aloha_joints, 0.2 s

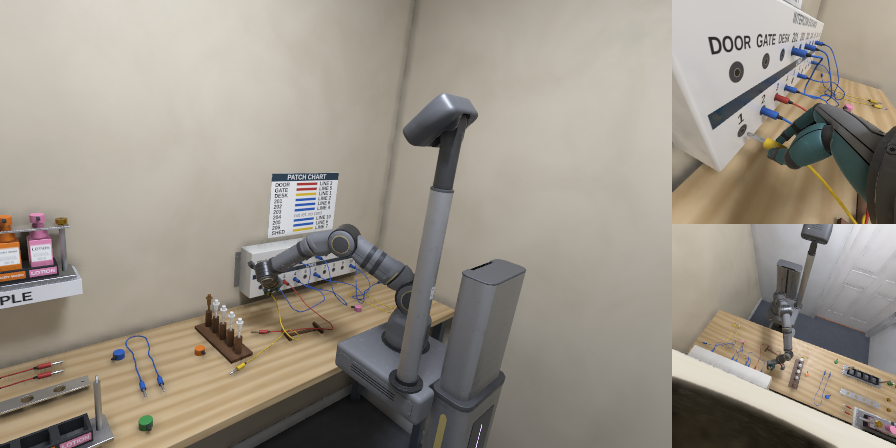R joints -30 55 -2 74 123 -59 -15, 611 137 105, 56 1 -83, 2 -100 0, 3, tips 14 28 104, 13 50 106, 6 38 53. Torso joints 578. Base. Camera -511 926 777, 69 -68 -26, -68 -73 11
[-0.529, 0.953, -0.039, 1.299, 2.142, -1.023, -0.270, 0.04, 0.014, 0.028, 0.104, 0.013, 0.050, 0.106, 0.006, 0.038, 0.053, 0.578, 0.000, 0.000, 0.000]

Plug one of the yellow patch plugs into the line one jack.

[-0.513, 0.975, -0.035, 1.255, 2.137, -1.013, -0.304, 0.00, 0.014, 0.037, 0.102, 0.014, 0.041, 0.103, 0.006, 0.038, 0.054, 0.578, 0.000, 0.000, 0.000]
